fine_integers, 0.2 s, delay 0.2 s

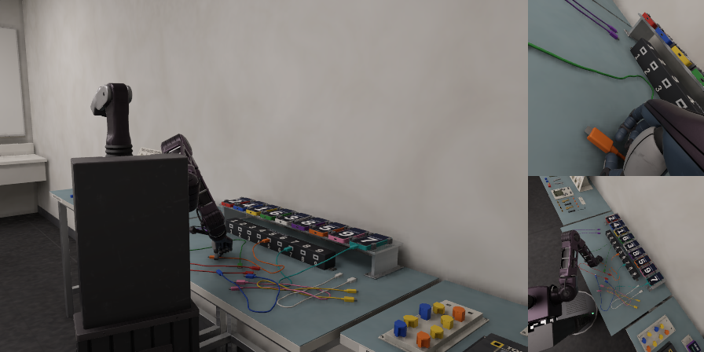R 360 -379 -2, 0 0 -100, 78 -63 0, 8, tips 14 25 91, 15 54 92, 6 36 62, -8 34 55, -18 33 50. Base. Camera -1090 164 569, 88 -44 -17, -45 -90 1
35991,-37891,-169,-28349,-13517,1,796,1419,2470,9072,1463,5415,9178,557,3636,6205,-807,3361,5519,-1785,3300,4994,0,0,0

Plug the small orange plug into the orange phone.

35986,-37898,-182,-28351,-13509,-1,147,1419,2870,9072,1465,4910,9170,557,3613,6151,-811,3357,5495,-1746,3304,4925,22,3,-1
